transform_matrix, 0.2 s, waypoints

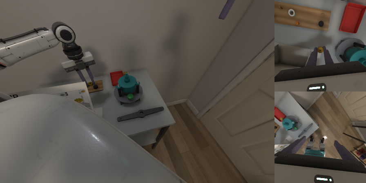R 439 -31 1335, 0 0 -100, 0 -100 0, 128. L 299 494 998, 0 1 -100, 94 -34 0, 25. Base. Head 35 48. Camera 135 45 1364, 55 38 -74, 57 -82 0
right matrix: 1.000 0.000 0.001 0.439 0.000 -1.000 -0.001 -0.031 0.001 0.001 -1.000 1.335; gripper: 0.128
left matrix: 0.340 0.940 0.003 0.299 0.940 -0.340 0.006 0.494 0.007 0.001 -1.000 0.998; gripper: 0.025
base: 0.000 0.000 0.000
head: 0.610 0.838

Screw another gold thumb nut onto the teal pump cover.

right matrix: 1.000 0.000 0.001 0.439 0.000 -1.000 0.000 -0.031 0.001 0.000 -1.000 1.335
left matrix: 0.094 0.996 0.008 0.325 0.996 -0.094 0.000 0.452 0.001 0.008 -1.000 1.010; gripper: 0.014
head: 0.609 0.837
